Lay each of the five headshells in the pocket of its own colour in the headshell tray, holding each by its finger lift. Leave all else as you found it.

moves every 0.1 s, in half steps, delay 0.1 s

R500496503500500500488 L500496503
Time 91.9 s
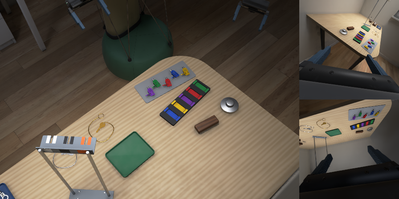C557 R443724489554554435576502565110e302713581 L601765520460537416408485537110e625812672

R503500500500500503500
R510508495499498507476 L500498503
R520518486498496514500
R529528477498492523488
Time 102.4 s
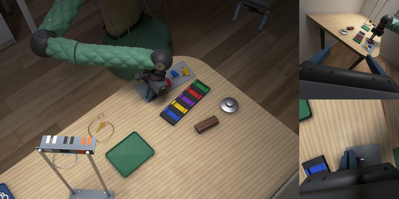C557 R490798446472594480439499579004e383749488 L601765520460538416408485537110e625811672

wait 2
R500494503
R499488501
R499484501
R500482503
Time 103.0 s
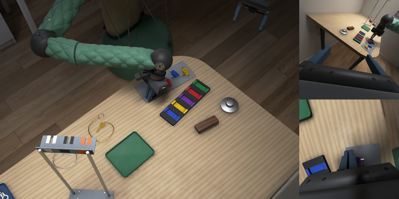C557 R490797446472594481439498579003e383749488 L601765520460538416408485537110e625812672

R500486503
hold
hold
R506482500
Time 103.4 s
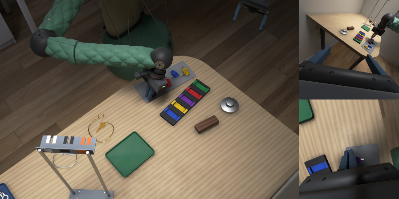C557 R490795446472594481439499579003e383748488 L601765520460538416408485537110e625811672

R515470498
R541468494497496500500
R567474485499492501500
R590484481499488501500
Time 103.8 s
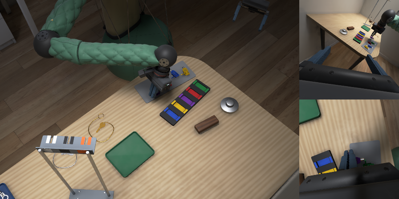C557 R496790445473594479438499578003e387748487 L601765520460538416408485537110e625811672

R601492478499486501500e603506475
R601496478499486501500
R597496479499488501500
R585502483497490500500
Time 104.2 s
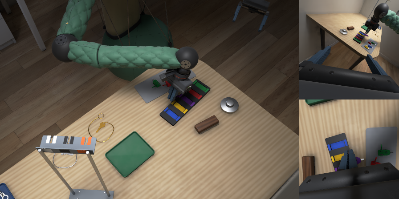C557 R517789439473594477431498572003e406749482 L601765520460538416408485537110e625811672

R566506487497492500500
R539512492
R518514498 L497496503
R506510500499498499500
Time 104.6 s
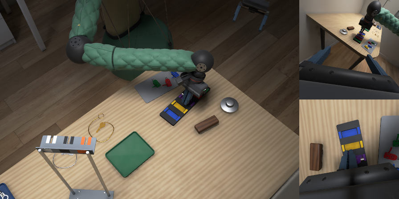C557 R530792436474593475428498569003e421750480 L601765520460538416408485537110e625811672

L499496501
R500498503
hold
L500496503
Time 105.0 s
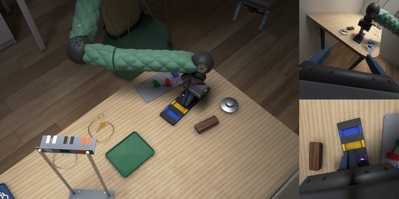C557 R530793436474593475427499568003e421751480 L601765520460538416408485537110e625811672

hold
R500496503
L500498503
R500498503
R499502504
R499508504
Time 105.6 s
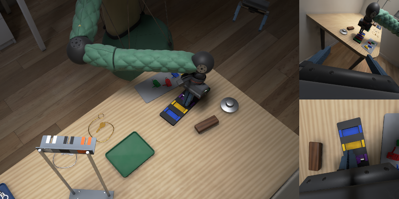C557 R530794436474593475427499568003e421751480 L601765520460538416408485537110e625811672

R499510504
R500508503
R500504503
R500502503
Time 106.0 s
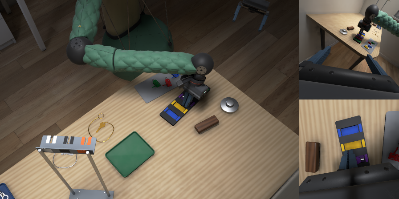C557 R530796436474593475427499568003e421752480 L601765520460538416408485537110e625811672

hold
hold
hold
R500496503500500500512
hold
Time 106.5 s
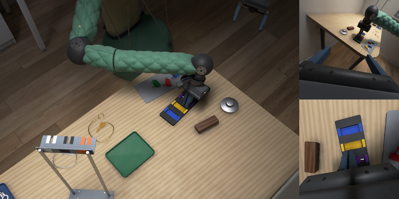C557 R530797437474593475427499568003e421752480 L601765520460538416408485537110e625811672

hold
hold
R497488503
R496474504
R481464515500502500500
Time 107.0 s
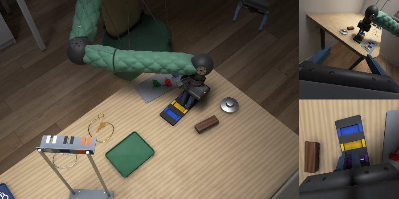C557 R530796437474593475427498568015e421752480 L601765520460538416408485537110e625811672

R458462532501506499500e465470501
R430470548501510499500e441464503
R413480559501514499500
R410494564501514499500
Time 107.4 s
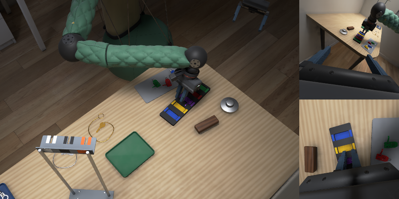C557 R521790442474594476430499571015e411746481 L601765520460537416408485537110e625811672

R410496564501514499500
R417500560501514499500
R428504551503512500500
R448508537503508500500
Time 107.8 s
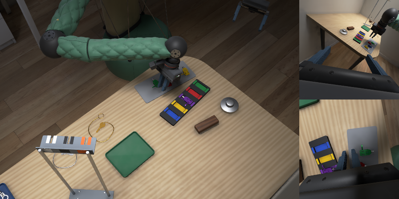C557 R503789455474594479437500578015e393745485 L601765520460538416408485537110e625811672

R469512523
R486512512
R495506506
hold
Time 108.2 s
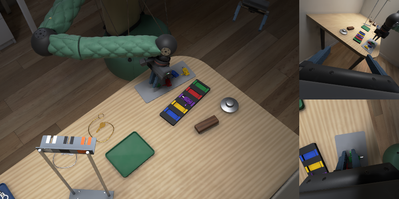C557 R495792460473594481440499580015e385746487 L601765520460538416408485537110e625812672

R500498503
hold
hold
R499496501
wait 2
R500506503
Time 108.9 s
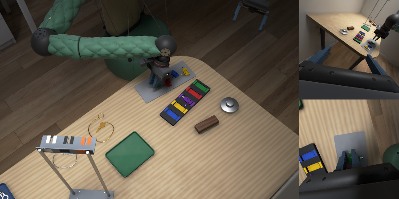C557 R495793461473594481440499580015e385746487 L601765520460538416408485537110e625811672

R499514504
R499516504500502500500
R499514504500502500492
R500510503
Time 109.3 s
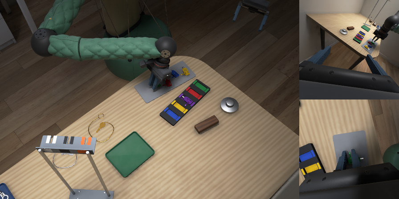C557 R495796461473594481440499580015e385747488 L601765520460538416408485537110e625811672

hold
R500498503
R500496503500500500495
hold
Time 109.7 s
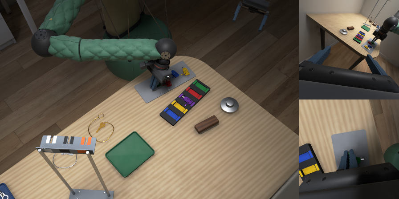C557 R495798461473594481440499580005e385747488 L601765520460538416408485537110e625811672

hold
R500486503
R504472501
R525460499500496500500
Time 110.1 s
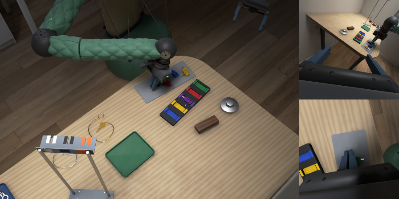C557 R495796461473594481440499580003e385747488 L601765520460538416408485537110e625811672

R552458496500494500500
R583470491499492501500e585500474
R601486489497490500500e602498473
R611494490499488499500e615484474 L500496503
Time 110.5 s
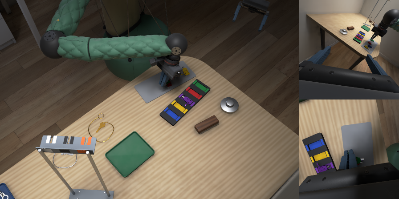C557 R508790459473594480437498577003e395746484 L601765520460538416408485537110e625811672

R613494488499488499500e614482478
R610492488499488499500e614488484
R607494489500488500500e611480490
R594500491500490500500e600480493 L497496503
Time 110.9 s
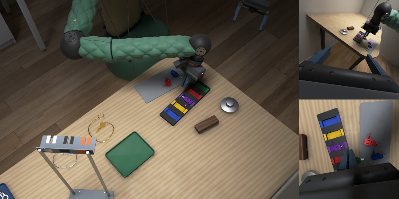C557 R532790456475594478430498572003e417743480 L601765520460538416408485537110e625812672

R576506493499492499500
R544516496 L499502501
R523512499
R507510501
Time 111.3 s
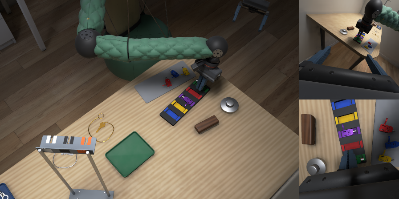C557 R546792454476594477427498568003e432740479 L601765520460538416408485537110e625812671

R501504501
hold
hold
hold
R499496504
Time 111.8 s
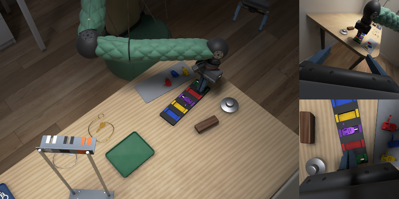C557 R547794454476594476427499568003e433741479 L601765520460538416408485537110e625812672

L500496503
hold
R500498503
R499504501
R499508501499498501500
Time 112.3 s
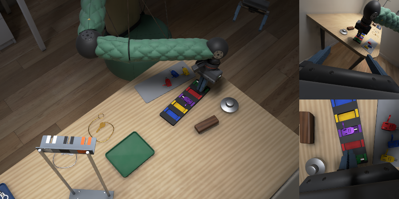C557 R547794454476594477427499568003e433741479 L601765520460538416408485537110e625812672

R499510501
R500508503499500501500
R500504503
R500502503
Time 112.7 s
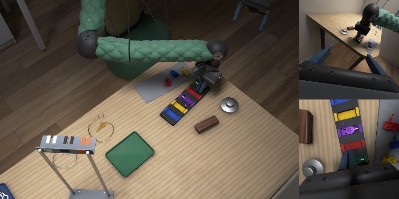C557 R546796454476594476427498568003e433742479 L601765520460538416408485537110e626812672

hold
L497498503
hold
hold
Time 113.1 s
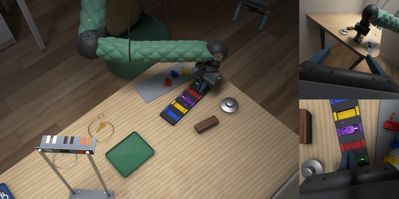C557 R546797454475594476427498568003e433742479 L601765520460538416408485537110e625812672

R501496501500500500512
L500496503
R500496503
hold
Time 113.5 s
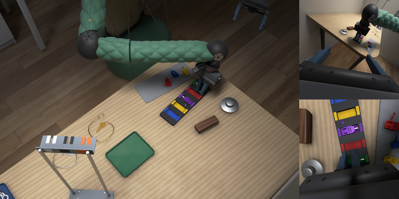C557 R547797454475594476427498568015e434742479 L601765520460538416408485537110e625812672

R499494501
R497482503
R490468505500504500500
R464462510500514500500
R433462518500524497500e452480500
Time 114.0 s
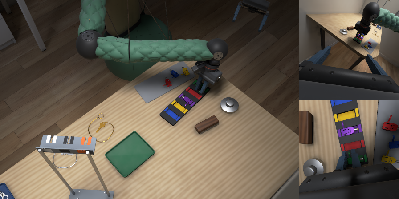C557 R546794454475594476427498569015e433741479 L601765520460538416408485537110e625812672

R411476522500532497500e434472502 Le497500495
R402488525501536499500e428484505
R402496525501536501500 L501498501
R404498524501536501500
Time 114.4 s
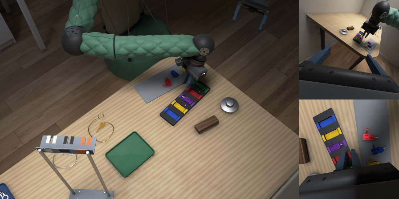C557 R528789458472594482444500583015e417736480 L600765520460538416408485537110e625812672

R411500522500532500500
R426504520500524500500
R453508514500516503500
R476512508500508503500 L502498504
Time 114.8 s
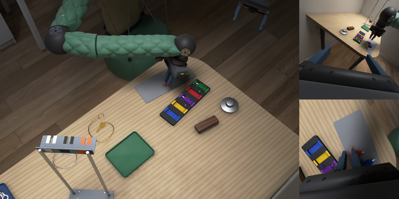C557 R510790462469594488464500593015e401737482 L601765520460538416408485537110e626812672

R490510505
R497504503
hold
R500498503
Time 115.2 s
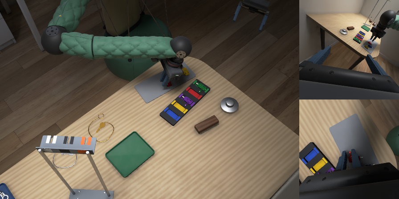C557 R507793463468594490467499594015e398739483 L601765520460538416408485537110e625812672

hold
R499496501
L499496501
hold
R500498503
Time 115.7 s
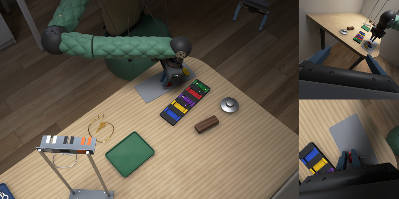C557 R507793463468594490467499594015e398739483 L601765520460538416408485537110e626812672

R500506503
R499514504
R499516504 L500498503
R500514503500502500492
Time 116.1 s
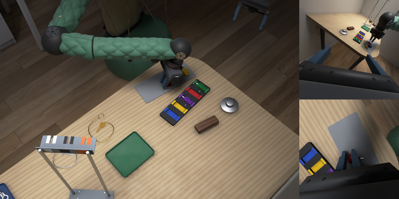C557 R507795463468594490467499594015e398739483 L601765520460538416408485537110e626812672

R500508503
R499504501
hold
hold
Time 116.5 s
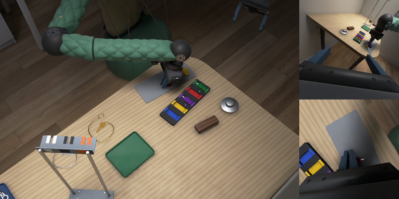C557 R506798463468594490468499595005e398740483 L601765520460538416408485537110e625812672

R500496503500500500495
hold
R500494503
R500484503
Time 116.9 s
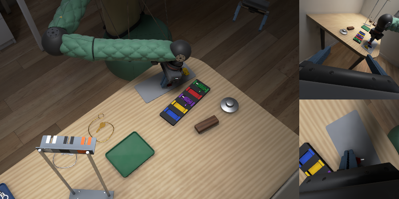C557 R506798463468594490468499595003e398740483 L601765520460538416408485537110e625812672

R504472501500498500500
R523462489500488500500
R545458476500478500500e549484487
R566470465499470499500e569488486
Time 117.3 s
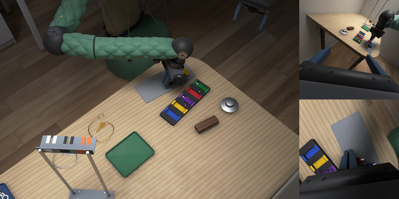C557 R510792461468594489462498593003e400739482 L601765520460538416408485537110e625812672

R580482459500464497500e577494486
R584494457500462500500e583498488
R581496457499462499500
R574502462497466500500
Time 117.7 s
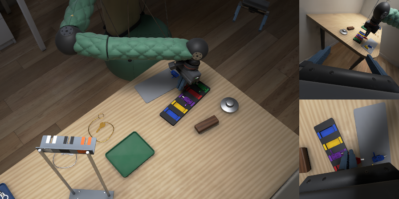C557 R526790452473594482440498580003e414736480 L601765520460538416408485537110e625812672

R562504467497474500500
R540512479497484500500
R521516489499490499500
R507510498
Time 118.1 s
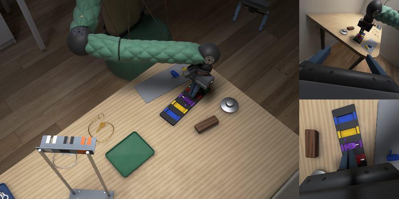C557 R538792446476594476428499569003e425736479 L601765520460538416408485537110e626812672

R503502503
hold
R500498503
hold
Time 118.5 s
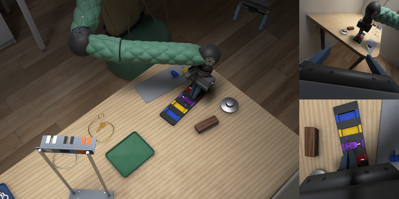C557 R538793445477594476427499568003e426737479 L601765520460538416408485537110e626812672

hold
hold
R499504501
R499510501499502501500
R499512501
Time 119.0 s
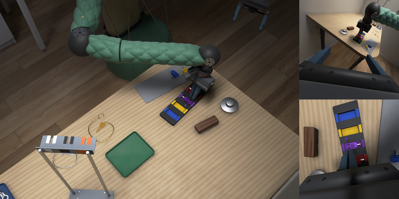C557 R538795445476594476427499568003e426737479 L601765520460538416408485537110e626812672

R500508503
R499504501
R499502501
hold
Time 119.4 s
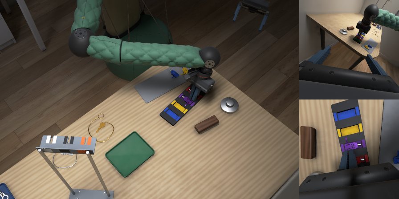C557 R538797445476594476427499569003e426738479 L601765520460538416408485537110e626812672

hold
hold
R500496503500500500512
hold
hold
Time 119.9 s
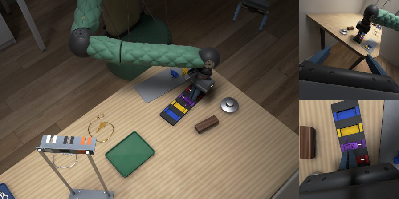C557 R538797445476594476427499569013e426739479 L601765520460538416408485537110e626812672

hold
R500488503
R499478504
R491466516
R475462534500502500500
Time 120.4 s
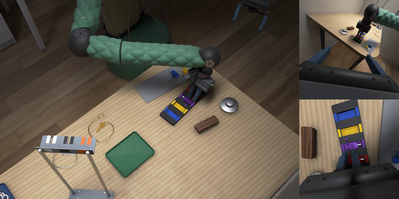C557 R538795445476594476427499569015e426738479 L601765520460538416408485537110e626812672

R459466555500504500500
R446478572500504500500
R442490580500504500500e453502504
R442496577501504501500e455500505 Le496498496
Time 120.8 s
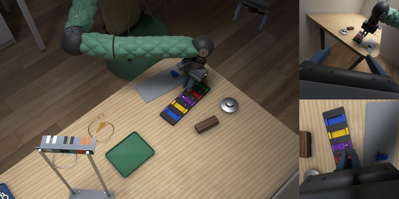C557 R530789456476594476428499570015e417736480 L601765520460538416408485537110e626812672

R447500571501504501500e461504505
R457506560500504500500e468510506
R470508543e483506504 L500496503
R483512525e494508500
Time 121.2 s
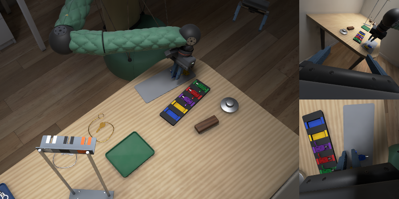C557 R519790470475594476430500572015e406736481 L601765520460538416408485537110e625812672

R492510515
R497504506
hold
R500498503
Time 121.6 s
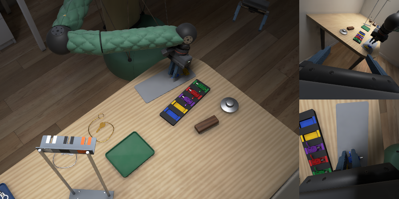C557 R517792473475594477430499572015e404737482 L601765520460538416408485537110e625812672

hold
R500498503
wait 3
R500506503
R500516503
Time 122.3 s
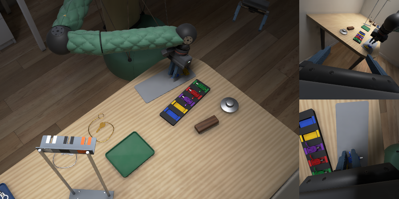C557 R517793473475594477431499572015e404737482 L601765520460538416408485537110e626812672

R500518503
R500514503500502500492
R500506503
R499502501500500500500
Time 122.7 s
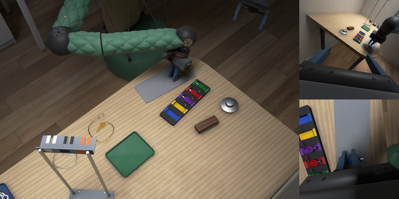C557 R517797473475594477431499572015e405739482 L601765520460538416408485537110e626812672

hold
R500496503500500500495
R500496503
R500492503
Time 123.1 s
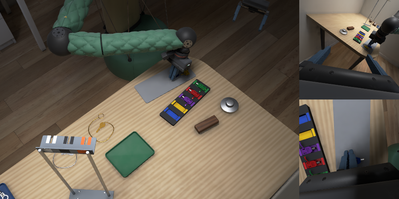C557 R517798473475594477431499572004e404739482 L601765520460538416408485537110e626812672

R499482501
R500470492
R499458477500498500500
R497462452
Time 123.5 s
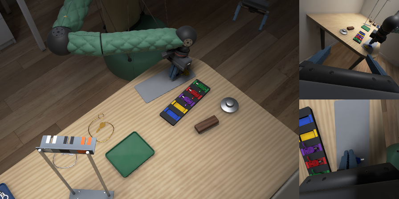C557 R517795473475594477431499572003e404738482 L601765520460538416408485537110e626812672

R496476427500498500500
R494490408500498500500
R493494403499496499500
R493494400497496500500e515496498
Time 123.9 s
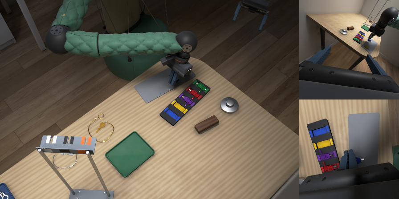C557 R516790458475594478430498571003e404737482 L601765520460538416408485537110e626812672

R493494400497496500500
R495494404
R496496405499496499500
R497500414
